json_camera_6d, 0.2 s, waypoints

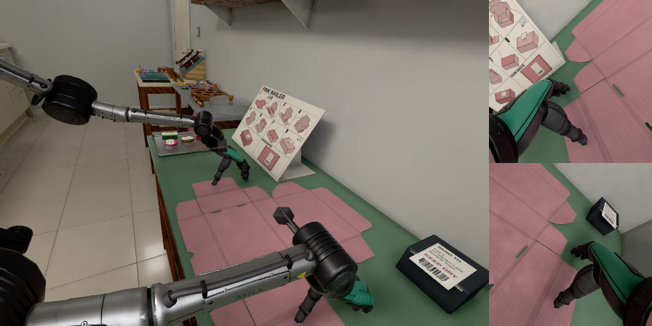R 152 270 429, -16 88 45, 88 -8 47, 96, tips 15 -12 123, 21 106 124, 4 106 125, -13 107 122, -28 104 102. L -47 58 765, -15 88 45, -88 9 -47, 96, tips 15 12 123, 21 -106 124, 4 -106 125, -13 -107 122, -28 -104 102. Base. Camera 457, 9 -87 -49
{"right": {"position": [0.152, 0.270, 0.429], "rotation": [-0.445, -0.472, 0.761, 0.881, -0.078, 0.466], "gripper": 0.096, "thumb": [0.015, -0.012, 0.123], "index": [0.021, 0.106, 0.124], "middle": [0.004, 0.106, 0.125], "ring": [-0.013, 0.107, 0.122], "little": [-0.028, 0.104, 0.102]}, "left": {"position": [-0.047, 0.058, 0.765], "rotation": [0.459, 0.465, -0.757, -0.876, 0.091, -0.474], "gripper": 0.096, "thumb": [0.015, 0.012, 0.123], "index": [0.021, -0.106, 0.124], "middle": [0.004, -0.106, 0.125], "ring": [-0.013, -0.107, 0.122], "little": [-0.028, -0.104, 0.102]}, "base": [0.000, 0.000, 0.000]}

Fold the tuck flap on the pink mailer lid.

{"right": {"position": [0.150, 0.276, 0.432], "rotation": [-0.444, -0.471, 0.762, 0.882, -0.081, 0.464], "gripper": 0.096, "thumb": [0.015, -0.012, 0.123], "index": [0.021, 0.106, 0.124], "middle": [0.004, 0.106, 0.125], "ring": [-0.013, 0.107, 0.122], "little": [-0.028, 0.104, 0.102]}, "left": {"position": [-0.048, 0.065, 0.769], "rotation": [0.460, 0.465, -0.757, -0.876, 0.095, -0.473], "gripper": 0.096, "thumb": [0.015, 0.012, 0.123], "index": [0.021, -0.106, 0.124], "middle": [0.004, -0.106, 0.125], "ring": [-0.013, -0.107, 0.122], "little": [-0.028, -0.104, 0.102]}, "base": [0.000, 0.000, 0.000]}
